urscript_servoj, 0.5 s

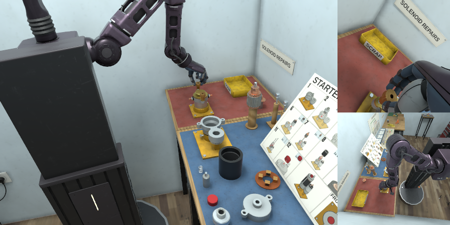R joints -8 132 -66 135 -147 44 -12, 156 -512 122, 0 0 -100, -13 -99 0, 16, tips 12 25 104, 20 54 105, 4 55 105, -8 35 47, -18 35 43. Torso joints 712. Base. Camera -776 -179 645, 81 -16 -56, -27 -96 -11
servoj([-0.1399, 2.3126, -1.1490, 2.3574, -2.5666, 0.7663, -0.2044])
rq_move(203)
set_thumb([0.012, 0.025, 0.104])
set_index([0.020, 0.054, 0.105])
set_middle([0.004, 0.055, 0.105])
set_ring([-0.008, 0.035, 0.047])
set_little([-0.018, 0.035, 0.043])
set_torso([0.712])
set_base([0.000, 0.000, 0.0000])

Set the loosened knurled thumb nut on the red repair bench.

servoj([-0.1273, 2.2628, -0.8979, 2.2976, -2.2686, 0.8877, -0.4430])
rq_move(249)
set_thumb([0.014, 0.049, 0.096])
set_index([0.019, 0.043, 0.101])
set_middle([0.004, 0.044, 0.101])
set_ring([-0.009, 0.035, 0.047])
set_little([-0.018, 0.035, 0.042])
set_base([0.000, 0.000, 0.0001])
